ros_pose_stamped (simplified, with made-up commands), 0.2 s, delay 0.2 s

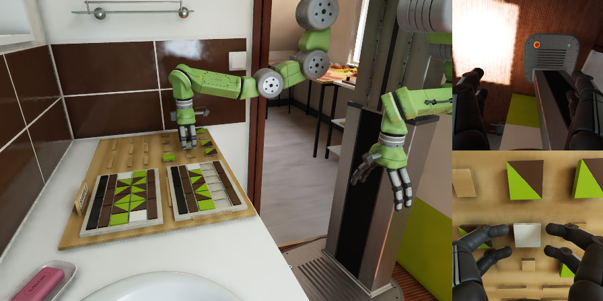R 530 -325 28, 0 0 -100, 17 99 0, 48, tips 18 -32 130, 18 32 130, -18 32 130, -18 -32 130. L 126 199 6, 0 0 -100, 0 -100 0, 126, tips 18 74 147, 18 -74 147, -18 -74 147, -18 74 147. Base. Camera 804 660 456, -37 -83 -41, -91 41 -2
right_pose: {position: {x: 0.5298, y: -0.3249, z: 0.0281}, orientation: {x: 0.086, y: 0.996, z: 0.000, w: 0.000}}
right_gripper: {position: 0.0479}
right_thumb: {thumb_x: 0.0184, thumb_y: -0.0321, thumb_z: 0.1301}
right_index: {index_x: 0.0184, index_y: 0.0318, index_z: 0.1301}
right_middle: {middle_x: -0.0184, middle_y: 0.0319, middle_z: 0.1304}
right_ring: {ring_x: -0.0184, ring_y: -0.0315, ring_z: 0.1303}
left_pose: {position: {x: 0.1257, y: 0.1990, z: 0.0059}, orientation: {x: 1.000, y: 0.000, z: 0.000, w: 0.000}}
left_gripper: {position: 0.1261}
left_thumb: {thumb_x: 0.0184, thumb_y: 0.0740, thumb_z: 0.1466}
left_index: {index_x: 0.0184, index_y: -0.0741, index_z: 0.1465}
left_middle: {middle_x: -0.0184, middle_y: -0.0741, middle_z: 0.1465}
left_ring: {ring_x: -0.0184, ring_y: 0.0741, ring_z: 0.1465}
base: {forward: 0.0000, left: 0.0000, turn_left: 0.000}

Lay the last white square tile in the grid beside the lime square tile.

right_pose: {position: {x: 0.5291, y: -0.3255, z: 0.0238}, orientation: {x: 0.086, y: 0.996, z: -0.001, w: 0.000}}
right_gripper: {position: 0.0350}
right_thumb: {thumb_x: 0.0184, thumb_y: -0.0271, thumb_z: 0.1301}
right_index: {index_x: 0.0184, index_y: 0.0263, index_z: 0.1301}
right_middle: {middle_x: -0.0184, middle_y: 0.0264, middle_z: 0.1304}
right_ring: {ring_x: -0.0184, ring_y: -0.0265, ring_z: 0.1303}
left_pose: {position: {x: 0.1256, y: 0.1991, z: 0.0059}, orientation: {x: 1.000, y: 0.000, z: 0.000, w: 0.000}}
base: {forward: 0.0001, left: -0.0001, turn_left: 0.000}
